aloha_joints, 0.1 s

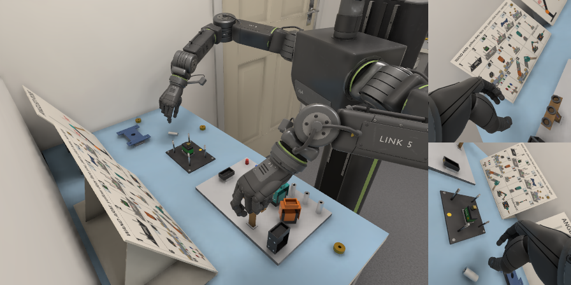R joints 105 55 -112 105 85 -41 -2, 558 -187 90, 16 -13 -98, 61 79 0, 15, tips 12 20 104, 13 59 106, 5 37 63, -8 34 55, -18 33 50. L joints 131 82 -123 123 73 -65 44, 474 337 153, 0 0 -100, -100 1 0, 33, tips 13 -16 104, 20 -62 105, 6 -62 106, -8 -34 55, -18 -33 50. Torso joints 570. Base. Camera 634 656 557, -21 -79 -57, -96 29 -4
[2.279, 1.431, -2.154, 2.139, 1.278, -1.133, 0.765, 0.41, 0.013, -0.016, 0.104, 0.020, -0.062, 0.105, 0.006, -0.062, 0.106, -0.008, -0.034, 0.055, -0.018, -0.033, 0.050, 1.833, 0.952, -1.955, 1.839, 1.478, -0.713, -0.027, 0.19, 0.012, 0.020, 0.104, 0.013, 0.059, 0.106, 0.005, 0.037, 0.063, -0.008, 0.034, 0.055, -0.018, 0.033, 0.050, 0.570, 0.000, 0.000, 0.000]

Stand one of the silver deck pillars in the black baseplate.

[2.279, 1.430, -2.154, 2.139, 1.277, -1.133, 0.765, 0.41, 0.013, -0.016, 0.104, 0.019, -0.062, 0.106, 0.006, -0.062, 0.106, -0.008, -0.034, 0.056, -0.018, -0.033, 0.049, 1.827, 1.007, -1.998, 1.970, 1.106, -0.698, 0.118, 0.19, 0.012, 0.020, 0.104, 0.013, 0.059, 0.106, 0.005, 0.037, 0.062, -0.008, 0.034, 0.054, -0.018, 0.033, 0.049, 0.570, 0.000, 0.000, 0.000]
